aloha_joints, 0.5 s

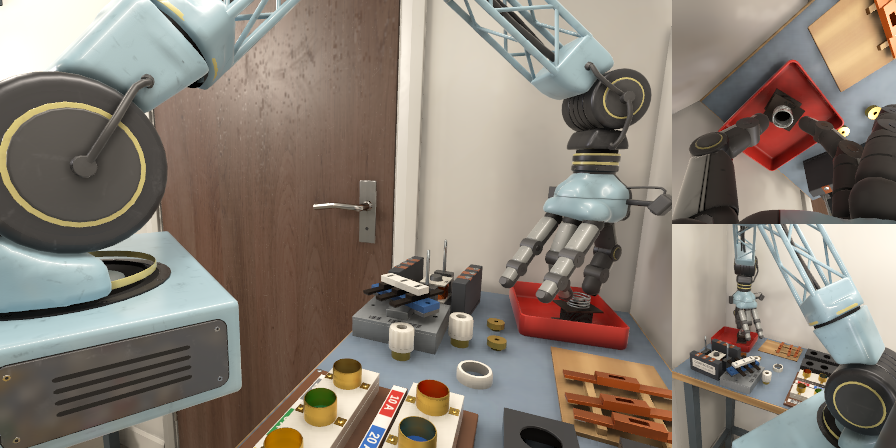R joints -15 40 -36 101 29 51 153, 716 -128 73, -2 1 -100, -99 13 2, 40, tips 0 -33 176, 30 123 159, 0 30 178, -30 124 157. Torso joints 480. Camera 88 -397 264, 53 83 -17, 84 -54 0
[-0.263, 0.695, -0.632, 1.756, 0.514, 0.883, 2.673, 0.26, 0.000, -0.033, 0.176, 0.030, 0.123, 0.159, 0.000, 0.030, 0.178, -0.030, 0.124, 0.157, 0.480]

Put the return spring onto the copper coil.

[-0.257, 0.708, -0.625, 1.757, 0.524, 0.869, 2.666, 0.25, 0.000, -0.032, 0.176, 0.030, 0.125, 0.157, 0.000, 0.029, 0.178, -0.030, 0.125, 0.157, 0.480]
